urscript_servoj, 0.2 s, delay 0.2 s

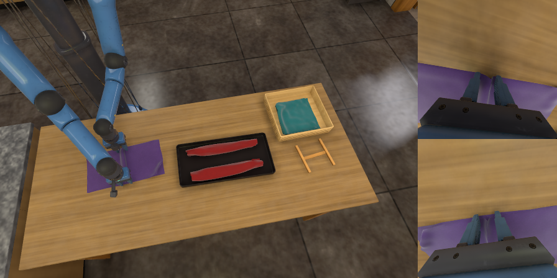R joints -10 38 32 1 -71 -151, 605 -117 14, -2 1 -100, -32 -95 0, 33. L joints -38 16 68 0 -84 20, 434 -62 13, 0 0 -100, 32 95 0, 33. Torso joints 799. Base. Camera 1103 57 1121, -38 23 -90, 55 83 -2
servoj([-0.1807, 0.6605, 0.5652, 0.0121, -1.2404, -2.6430]) # right
rq_move(164) # right
servoj([-0.6654, 0.2872, 1.1823, 0.0000, -1.4705, 0.3420]) # left
rq_move(166) # left
set_torso([0.799])
set_base([0.000, 0.000, 0.0000])

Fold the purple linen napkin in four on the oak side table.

servoj([-0.1799, 0.6634, 0.5560, 0.0123, -1.2378, -2.6441]) # right
rq_move(97) # right
servoj([-0.6649, 0.2892, 1.1745, -0.0003, -1.4693, 0.3421]) # left
set_base([0.000, 0.000, 0.0004])
